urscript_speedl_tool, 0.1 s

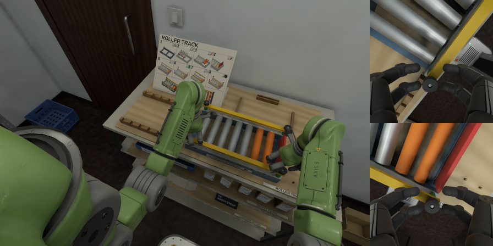R 362 645 295, -1 100 8, 100 0 10, 37, tips 19 -26 130, 18 26 130, -18 26 131, -18 -26 130. L 37 650 432, 8 100 1, 16 0 -99, 36, tips 19 26 131, 18 -26 130, -18 -26 131, -18 26 131. Base. Head 24 52. Camera 1628, 0 79 61, 100 0 0

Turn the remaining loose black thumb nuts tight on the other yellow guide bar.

speedl(in_tool([-0.001, 0.006, -0.001, -0.01, 0.00, 0.18]), a=5) # right
rq_move(205) # right
set_thumb([0.000, 0.000, 0.000]) # right
set_index([0.000, 0.000, 0.000]) # right
set_middle([0.000, 0.000, 0.000]) # right
set_ring([0.000, 0.000, 0.000]) # right
speedl(in_tool([0.004, 0.007, -0.002, -0.03, 0.02, 0.22]), a=5) # left
rq_move(203) # left
set_thumb([0.000, 0.000, 0.000]) # left
set_index([0.000, 0.000, 0.000]) # left
set_middle([0.000, 0.000, 0.000]) # left
set_ring([0.000, 0.000, 0.000]) # left
set_base([0.000, 0.000, 0.00])
set_head([0.00, 0.00])
